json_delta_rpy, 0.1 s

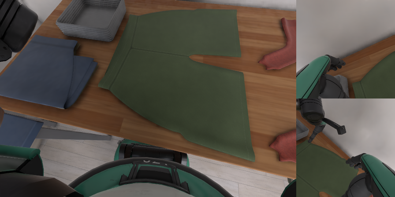R 504 -84 1087, 0 -1 -100, 100 0 0, 96, tips 15 -12 123, 21 106 124, 4 106 125, -13 107 122, -28 104 102. L 695 99 954, 0 1 -100, -99 -14 0, 96, tips 15 12 123, 21 -106 124, 4 -106 125, -13 -106 122, -28 -104 102. Base. Head 6 52. Camera 191 8 1132, 37 6 -93, 10 -99 -3

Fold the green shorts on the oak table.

{"right": {"position": {"x": 7.6, "y": -6.9, "z": -2.7}, "thumb": {"thumb_x": 0.0, "thumb_y": 2.1, "thumb_z": 1.0}, "index": {"index_x": 0.0, "index_y": -1.2, "index_z": 0.6}, "ring": {"ring_x": 0.0, "ring_y": -1.0, "ring_z": 0.0}, "little": {"little_x": 0.0, "little_y": -1.0, "little_z": 0.5}}, "left": {"position": {"x": 0.7, "y": -0.4, "z": -1.7}, "thumb": {"thumb_x": 0.0, "thumb_y": -3.1, "thumb_z": 1.0}, "index": {"index_x": 0.0, "index_y": 1.7, "index_z": 0.6}, "middle": {"middle_x": 0.0, "middle_y": 1.8, "middle_z": 0.0}, "ring": {"ring_x": 0.0, "ring_y": 0.9, "ring_z": 0.0}, "little": {"little_x": 0.0, "little_y": 1.0, "little_z": 0.5}}}
